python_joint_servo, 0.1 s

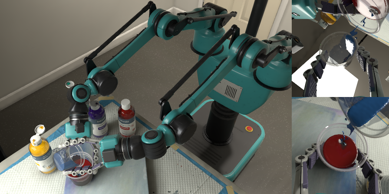R joints 3 74 109 42 61 118, 915 -79 837, 52 56 -65, 73 -68 0, 83. L joints -6 69 113 72 39 -24, 942 -66 957, 71 -68 -20, 31 56 -77, 67. Torso joints 67. Camera 1100 394 1644, -51 -48 -71, -69 73 0
right.servo_j([0.056, 1.291, 1.894, 0.733, 1.058, 2.059])
right.gripper.move(0.083)
left.servo_j([-0.099, 1.201, 1.972, 1.248, 0.689, -0.411])
left.gripper.move(0.067)
torso.move(0.067)

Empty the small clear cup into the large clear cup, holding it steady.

right.servo_j([0.056, 1.294, 1.892, 0.732, 1.059, 2.060])
right.gripper.move(0.081)
left.servo_j([-0.095, 1.195, 1.992, 1.287, 0.699, -0.558])
left.gripper.move(0.066)
